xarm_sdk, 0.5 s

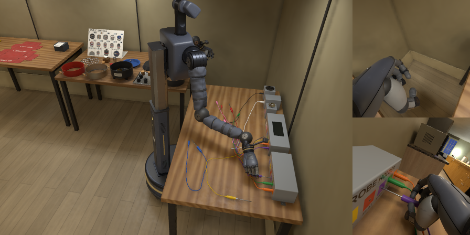R 203 -796 883, 9 -46 -88, -46 -80 38, 2, tips 17 34 106, 19 57 108, 7 45 62, -10 43 56, -22 42 51. L 441 350 1024, 14 -31 -94, -91 -42 0, 12, tips 17 -27 107, 17 -66 108, 6 -44 74, -10 -40 66, -21 -39 60. Base. Camera -518 -1590 2032, 25 76 -60, 95 -32 -1
right.set_servo_cartesian([202.6, -796.0, 882.6, 156.8, -16.5, -23.0])
right.set_gripper_position(14)
right.move_thumb(16.8, 34.2, 106.0)
right.move_index(19.1, 56.8, 108.3)
right.move_middle(6.7, 44.8, 62.3)
right.move_ring(-10.3, 43.0, 55.6)
right.move_little(-22.2, 41.8, 50.8)
left.set_servo_cartesian([440.8, 350.0, 1024.1, 179.7, -20.0, -64.8])
left.set_gripper_position(110)
left.move_thumb(17.0, -27.4, 106.6)
left.move_index(17.3, -66.2, 107.6)
left.move_middle(6.1, -43.6, 73.8)
left.move_ring(-9.6, -40.2, 65.8)
left.move_little(-21.1, -38.7, 59.7)
base.move(0.0, 0.0, 0.0)

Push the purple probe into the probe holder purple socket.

right.set_servo_cartesian([245.4, -820.2, 883.3, 156.9, -16.3, -22.7])
right.set_gripper_position(0)
right.move_thumb(20.7, 58.8, 90.6)
right.move_index(24.8, 32.9, 88.4)
right.move_middle(6.7, 44.8, 62.0)
right.move_ring(-10.4, 43.3, 55.3)
right.move_little(-21.8, 41.9, 51.1)
left.set_servo_cartesian([440.8, 349.8, 1023.9, 179.7, -20.0, -64.8])
left.set_gripper_position(109)
left.move_index(17.3, -65.8, 107.6)
left.move_middle(6.5, -43.9, 74.0)
left.move_ring(-9.7, -40.2, 65.8)
left.move_little(-20.9, -38.7, 59.7)
base.move(-0.2, 0.0, -0.1)
